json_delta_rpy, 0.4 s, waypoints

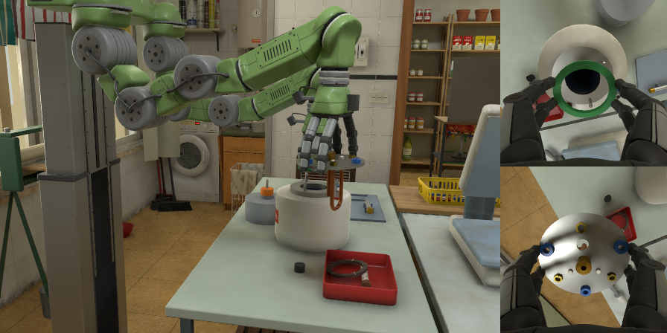R 632 -314 321, 0 1 -100, 43 90 1, 126, tips 19 -71 147, 18 72 147, -18 72 147, -18 -71 147. L 585 66 231, -1 0 -100, 32 95 0, 87, tips 18 54 147, 18 -49 147, -18 -49 147, -18 53 147. Base. Camera 643 -1236 503, -18 96 -21, 98 19 1

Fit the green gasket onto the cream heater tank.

{"right": {"position": {"x": -4.3, "y": 4.3, "z": 5.8}, "rotation": {"roll": -0.2, "pitch": -0.3, "yaw": 0.0}, "grip": 0.89, "thumb": {"thumb_x": -2.1, "thumb_y": 32.0, "thumb_z": 4.6}, "index": {"index_x": 4.0, "index_y": -44.0, "index_z": 5.0}, "middle": {"middle_x": 4.0, "middle_y": -50.0, "middle_z": 4.0}, "ring": {"ring_x": 4.0, "ring_y": 46.0, "ring_z": 4.0}}, "left": {"position": {"x": -4.0, "y": 3.9, "z": 2.3}, "rotation": {"roll": -0.2, "pitch": -0.2, "yaw": 0.0}, "grip": 0.57, "thumb": {"thumb_x": 0.5, "thumb_y": -8.8, "thumb_z": 0.5}, "index": {"index_x": 1.0, "index_y": 17.0, "index_z": -1.0}, "middle": {"middle_x": 1.0, "middle_y": 16.0, "middle_z": -0.1}, "ring": {"ring_x": 1.0, "ring_y": -21.0, "ring_z": 0.0}}, "base": {"forward": -0.4, "left": 1.2, "turn_left": -0.1}}
